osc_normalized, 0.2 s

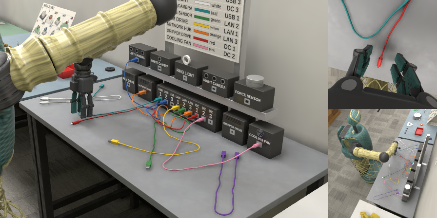R 541 86 49, -10 0 -100, -5 -100 0, 56. Camera -379 -1265 751, 66 64 -39, 70 -71 1

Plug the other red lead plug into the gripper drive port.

[-0.007, 0.008, -0.043, 0.002, 0.002, 0.021, 0.57]
